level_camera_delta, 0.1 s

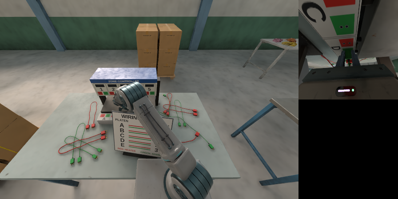R -80 688 519, 65 76 1, -1 0 100, 19. Base. Camera 766, 0 70 71, 100 0 0

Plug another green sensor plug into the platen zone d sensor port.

R500515500500500502482 B500500500
